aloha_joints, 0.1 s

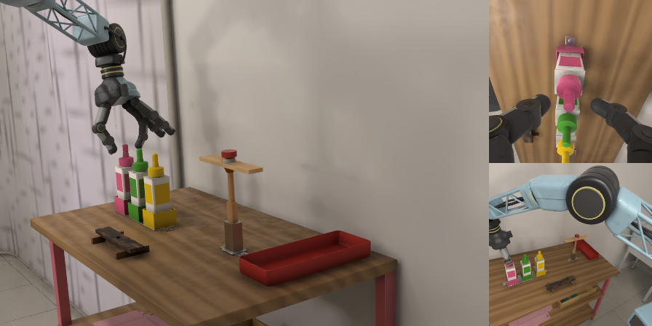R joints -52 62 -12 54 1 71 38, 680 600 191, 4 -20 -98, 99 14 1, 52, tips 0 -39 176, 30 125 157, 0 37 178, -30 125 157. Torso joints 583. Camera 165 -1229 516, 42 88 -21, 90 -44 -5
[-0.915, 1.083, -0.213, 0.942, 0.018, 1.245, 0.658, 0.34, 0.000, -0.039, 0.176, 0.030, 0.125, 0.157, 0.000, 0.037, 0.178, -0.030, 0.125, 0.157, 0.583]

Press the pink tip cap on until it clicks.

[-0.888, 1.048, -0.183, 1.011, 0.053, 1.162, 0.628, 0.42, 0.000, -0.045, 0.176, 0.030, 0.125, 0.157, 0.000, 0.043, 0.178, -0.030, 0.124, 0.158, 0.583]
